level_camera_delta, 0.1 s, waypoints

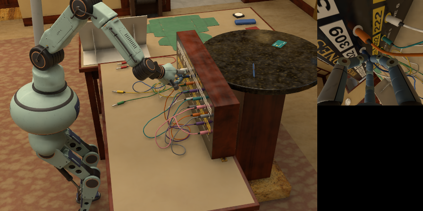R 65 893 1467, 62 52 59, -77 53 34, 6, tips 0 -15 146, 8 4 145, -9 4 145. Base. Camera 1085, -2 58 81, 100 4 0

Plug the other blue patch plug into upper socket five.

R513500503500499501494t500500500i485493491m515495492 B500500500
